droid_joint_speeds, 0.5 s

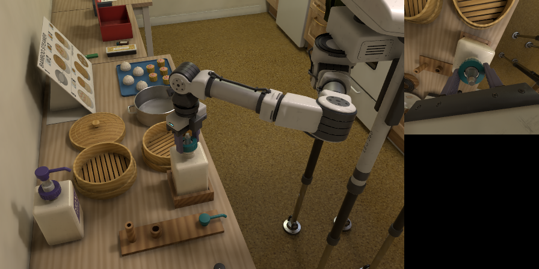R joints -72 104 84 104 -105 -93 -162, 701 154 1011, 0 0 -100, -77 -64 0, 53. Torso joints 634. Base. Camera 747 929 1745, -8 -74 -67, -99 12 0

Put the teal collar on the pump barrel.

[-0.01, -0.02, 0.02, 0.02, 0.03, 0.02, -0.01, 0.56, 0.000, 0.000, 0.000, 0.000]
